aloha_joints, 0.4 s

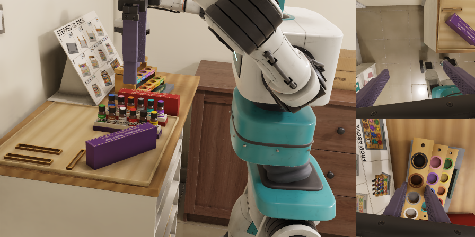R joints 93 66 -89 58 -91 93 100, 485 -582 118, -1 0 -100, -95 32 1, 40. L joints 140 48 -102 101 -53 108 -125, 370 239 368, 0 0 -100, 0 -100 0, 128. Torso joints 380. Base. Camera 267 1065 631, 1 -91 -41, -100 -4 6
[2.439, 0.844, -1.786, 1.759, -0.918, 1.893, -2.179, 1.00, 1.615, 1.154, -1.558, 1.005, -1.587, 1.632, 1.746, 0.31, 0.380, 0.000, 0.000, 0.000]

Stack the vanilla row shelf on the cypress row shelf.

[2.438, 0.843, -1.786, 1.758, -0.918, 1.893, -2.179, 1.00, 1.598, 1.156, -1.559, 1.005, -1.583, 1.614, 1.745, 0.21, 0.380, 0.000, 0.000, 0.000]
